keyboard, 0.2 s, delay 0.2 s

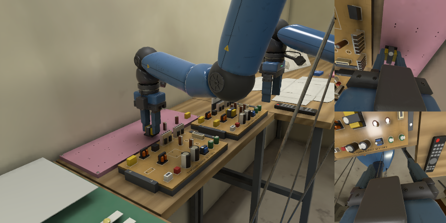R 364 288 951, 0 100 0, 61 0 79, 94. L -65 350 826, 0 100 0, -79 0 61, 31. Camera 382, -1 34 94, 100 4 0

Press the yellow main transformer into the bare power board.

L> d16 r25 s29 x10
